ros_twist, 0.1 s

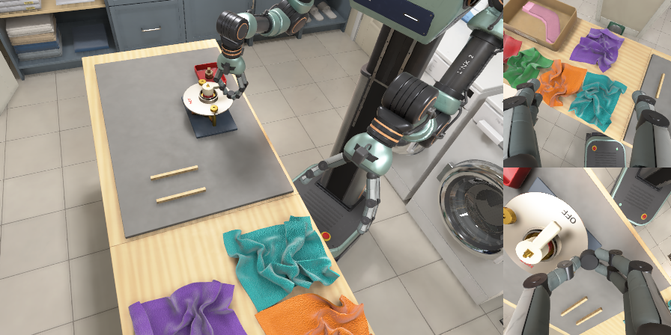R 386 -310 156, 0 0 -100, -45 90 0, 18, tips 0 -17 145, 12 19 146, -12 18 147. L 603 239 349, 58 0 -82, 0 -100 0, 126, tips 0 75 145, 12 -74 147, -12 -74 147. Base. Camera 1025 380 933, -47 -41 -78, -72 69 7

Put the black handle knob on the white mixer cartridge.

right_twist: {linear: {x: 0.049, y: -0.143, z: 0.064}, angular: {x: -0.03, y: -0.06, z: 1.53}}
right_gripper: {position: 0.003}
right_thumb: {thumb_x: 0.000, thumb_y: 0.000, thumb_z: 0.000}
right_index: {index_x: 0.000, index_y: 0.000, index_z: 0.000}
right_middle: {middle_x: 0.000, middle_y: 0.000, middle_z: 0.000}
left_twist: {linear: {x: 0.000, y: 0.000, z: 0.000}, angular: {x: 0.00, y: 0.00, z: 0.00}}
left_gripper: {position: 0.126}
left_thumb: {thumb_x: 0.000, thumb_y: 0.000, thumb_z: 0.000}
left_index: {index_x: 0.000, index_y: 0.000, index_z: 0.000}
left_middle: {middle_x: 0.000, middle_y: 0.000, middle_z: 0.000}
cmd_vel: {linear: {x: 0.000, y: 0.000}, angular: {z: 0.00}}
